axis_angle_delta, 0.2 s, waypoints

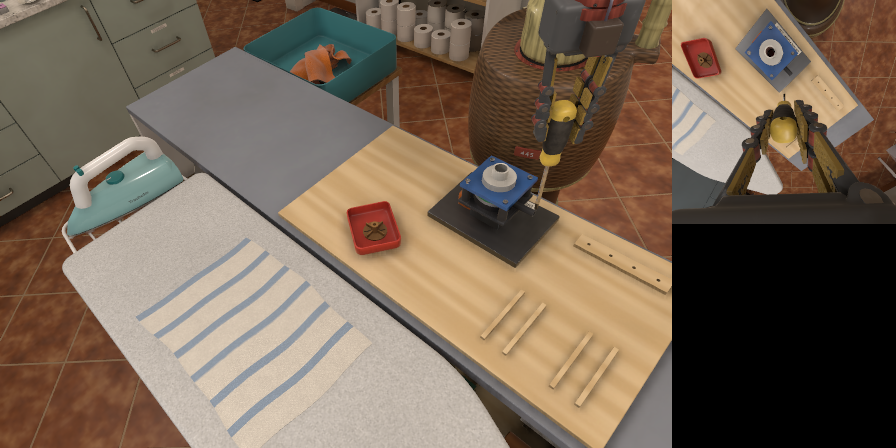R 601 44 312, 0 0 -100, -46 89 0, 31. Camera 1192 33 747, -56 -35 -75, -41 90 -12

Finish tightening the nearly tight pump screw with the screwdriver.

position: -0.9 -0.3 1.8; rotation: 0.00 0.00 1.00 30.3; gripper: 2.2
